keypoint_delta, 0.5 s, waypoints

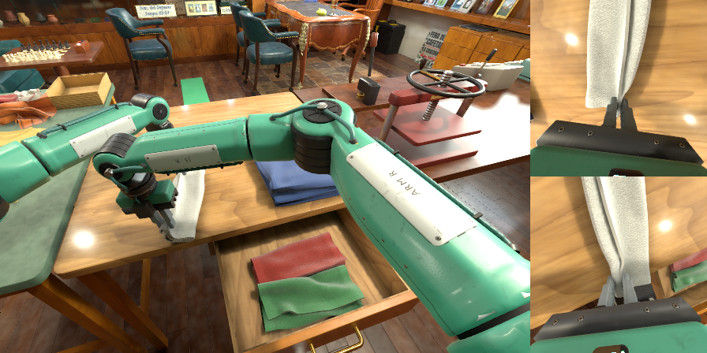R -242 489 365, 14 99 1, 99 -14 6, 14. L -257 491 564, 14 99 1, -99 14 -7, 8. Base. Head -8 42. Camera 1309, 0 67 74, 100 0 0

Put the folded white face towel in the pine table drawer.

R556415491510500502500500510 L530415488507500502497500508 B500500500
